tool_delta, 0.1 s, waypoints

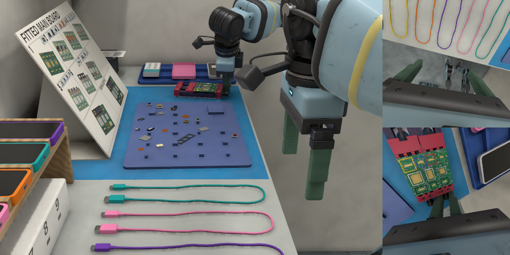R 105 403 1182, 7 94 33, 16 -33 93, 14. L 149 284 502, 0 100 0, -4 0 100, 110. Base. Camera 426, 0 41 91, 100 0 0

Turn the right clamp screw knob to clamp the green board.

R500503501533500500496 L500500500 B500500500
